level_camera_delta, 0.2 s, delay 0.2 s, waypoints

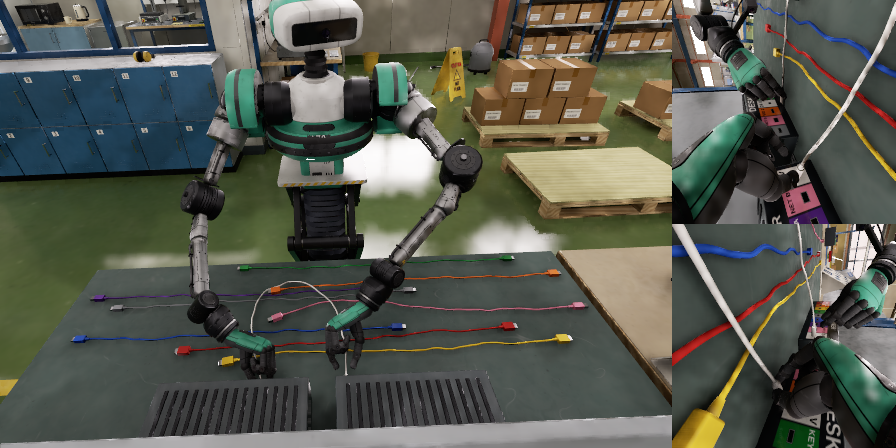R -194 778 457, 15 70 -70, 98 -2 20, 0, tips 15 37 124, 20 58 127, 6 44 70, -9 40 62, -21 40 56. L -6 730 477, 1 70 -71, 100 -1 1, 11, tips 16 -28 124, 15 -65 125, 7 -43 74, -10 -40 66, -21 -39 60. Base. Camera 795, -2 59 81, 100 3 0

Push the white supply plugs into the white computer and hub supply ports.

R497508503501500501500t503515495i500479492m500500497r500500497l501500499 L500501499500500500501t500500500i500500500m500500500r500500500l500500500 B500500500
